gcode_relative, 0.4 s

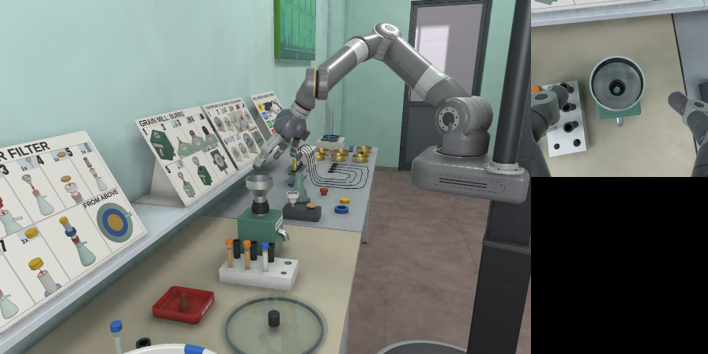R 574 261 1119, 56 6 -83, 11 -99 -1, 113, tips 0 -70 176, 30 124 157, 0 66 178, -30 123 159. Camera -74 1260 1397, 53 -80 -28, -84 -55 -2

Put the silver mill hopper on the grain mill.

G91 G1 X-1.8 Y0.2 Z3.5
